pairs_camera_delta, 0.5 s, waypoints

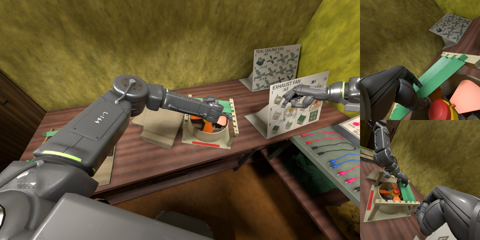R 404 -55 487, -27 53 80, -60 -74 29, 0, tips 18 37 68, 15 40 104, 5 36 63, -8 34 56, -18 32 50. L 163 -64 675, 7 32 94, -17 94 -31, 13, tips 12 -21 105, 13 -57 105, 5 -37 54, -9 -36 49, -18 -34 44. Base. Head 14 49. Camera 1414, 0 -66 -75

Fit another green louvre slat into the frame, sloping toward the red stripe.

R: position x=+0 y=+0 z=+0 rotation rx=+0.0 ry=+0.1 rz=-0.1 thumb thumb_x=+0 thumb_y=+0 thumb_z=+1 index index_x=+0 index_y=+0 index_z=+1 middle middle_x=+0 middle_y=+0 middle_z=+0 ring ring_x=+0 ring_y=+0 ring_z=+0 little little_x=+0 little_y=+0 little_z=+0 | L: position x=-1 y=+2 z=+1 rotation rx=+7.7 ry=+1.1 rz=-1.0 grip=-13 thumb thumb_x=+0 thumb_y=-8 thumb_z=-2 index index_x=+1 index_y=+8 index_z=-2 ring ring_x=+0 ring_y=+1 ring_z=+0 little little_x=+0 little_y=+0 little_z=+0 | base forward=+0 left=+0 turn_left=+0.0
